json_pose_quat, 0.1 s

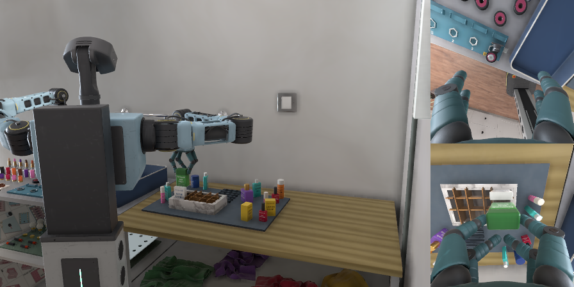R 404 -260 162, 0 0 -100, 43 90 0, 45, tips 19 -29 131, 19 32 131, -19 10 127, -19 -10 127. L 508 286 254, 0 0 -100, 0 -100 0, 112, tips 19 66 131, 19 -66 131, -19 -66 131, -19 66 131. Base. Camera -1180 -402 599, 98 1 -20, 0 -100 -2
{"right": {"position": [0.404, -0.260, 0.162], "rotation": [0.002, 0.218, 0.976, 0.000], "gripper": 0.045, "thumb": [0.019, -0.029, 0.131], "index": [0.019, 0.032, 0.131], "middle": [-0.019, 0.010, 0.127], "ring": [-0.019, -0.010, 0.127]}, "left": {"position": [0.508, 0.286, 0.254], "rotation": [0.000, 1.000, 0.000, -0.001], "gripper": 0.112, "thumb": [0.019, 0.066, 0.131], "index": [0.019, -0.066, 0.131], "middle": [-0.019, -0.066, 0.131], "ring": [-0.019, 0.066, 0.131]}, "base": [0.000, 0.000, 0.000]}

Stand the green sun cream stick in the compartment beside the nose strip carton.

{"right": {"position": [0.404, -0.261, 0.156], "rotation": [0.000, 0.219, 0.976, 0.000], "gripper": 0.030, "thumb": [0.019, -0.016, 0.128], "index": [0.019, 0.011, 0.126]}}
